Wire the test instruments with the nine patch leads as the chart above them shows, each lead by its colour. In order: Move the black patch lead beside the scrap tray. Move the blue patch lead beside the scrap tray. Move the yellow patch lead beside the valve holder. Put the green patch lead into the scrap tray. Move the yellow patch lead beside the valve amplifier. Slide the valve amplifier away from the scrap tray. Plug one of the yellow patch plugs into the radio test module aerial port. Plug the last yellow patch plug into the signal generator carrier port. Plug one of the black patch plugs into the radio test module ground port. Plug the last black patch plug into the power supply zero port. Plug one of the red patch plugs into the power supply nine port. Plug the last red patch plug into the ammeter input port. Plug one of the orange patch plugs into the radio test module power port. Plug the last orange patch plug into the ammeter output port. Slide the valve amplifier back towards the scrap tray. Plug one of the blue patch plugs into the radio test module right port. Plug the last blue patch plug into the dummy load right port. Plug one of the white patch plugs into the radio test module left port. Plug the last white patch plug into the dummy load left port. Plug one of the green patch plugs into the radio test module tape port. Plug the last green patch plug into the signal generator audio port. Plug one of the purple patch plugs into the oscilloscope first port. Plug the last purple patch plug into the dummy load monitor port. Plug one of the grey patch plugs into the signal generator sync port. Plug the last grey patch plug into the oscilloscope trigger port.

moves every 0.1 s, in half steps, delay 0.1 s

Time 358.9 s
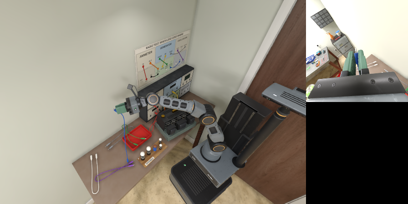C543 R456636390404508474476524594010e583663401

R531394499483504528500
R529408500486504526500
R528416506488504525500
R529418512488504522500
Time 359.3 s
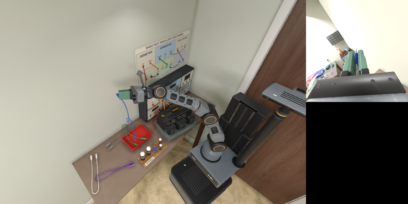C543 R462614390404486477474530592010e585662401

R525436512490504518500
R518454510493504514500
R508476504496502508500
R502492503498500504500
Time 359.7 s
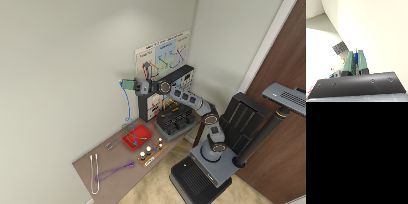C543 R467601392406473481473532591010e585662401

hold
hold
hold
hold
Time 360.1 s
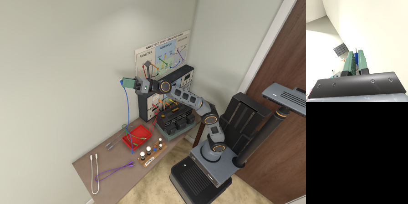C543 R467601393406472481472532590010e585662401

hold
hold
hold
hold
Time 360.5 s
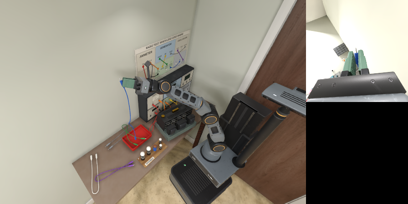C543 R467601393406472481472532590010e585662401

hold
hold
hold
hold
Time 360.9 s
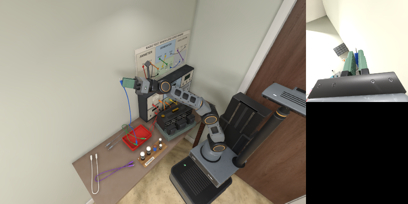C543 R467601393406472481472532590010e585662401

hold
hold
hold
hold
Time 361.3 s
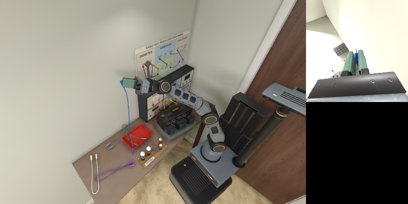C543 R467601393406472481472532590010e585662401

hold
hold
hold
hold
